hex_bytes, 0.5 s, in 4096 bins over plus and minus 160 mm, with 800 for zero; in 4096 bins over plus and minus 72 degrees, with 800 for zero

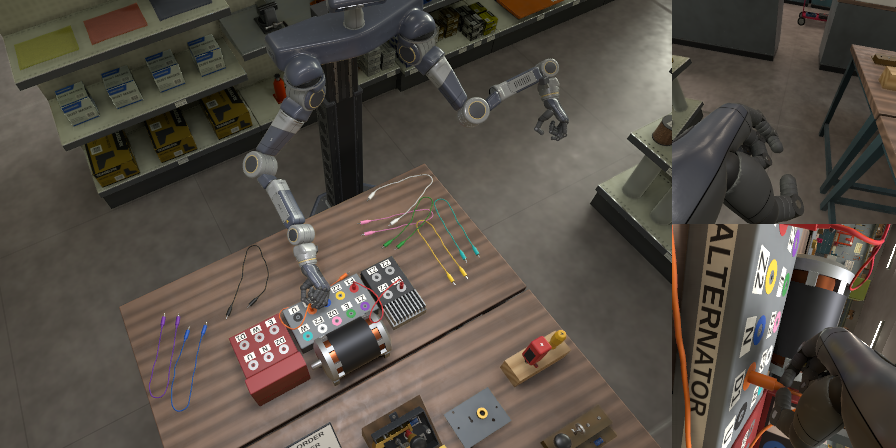R -164 1499 650, -40 51 -77, 89 0 -46, 0, tips 18 37 106, 19 54 108, 6 44 65, -10 41 58, -22 41 53. L 663 1382 1221, -41 73 -54, -80 0 60, 14, tips 17 -26 106, 17 -68 108, 6 -44 74, -10 -40 66, -21 -39 59. Base. Camera 1587, -5 84 54, 100 5 0

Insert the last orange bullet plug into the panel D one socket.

7747FD768800800800D867F977281F7E989A82180180285D8028008178017F88247FA8067F8800800800D91800800800800800800800800800800800800800800800800800800
